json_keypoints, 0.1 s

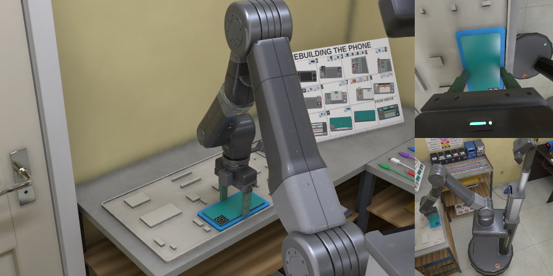R 529 -17 26, 0 0 -100, -93 -37 0, 74. Base. Camera -556 429 866, 83 -28 -48, -32 -95 1
{"arm": {"points": [529.1, -16.6, 145.5, 572.6, 0.7, 25.4, 485.1, -34.1, 25.6]}, "base": [0.0, 0.0, 0.000]}

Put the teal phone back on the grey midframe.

{"arm": {"points": [529.0, -16.5, 145.3, 579.6, 3.5, 25.2, 478.1, -36.9, 25.4]}, "base": [-0.1, 0.0, 0.000]}
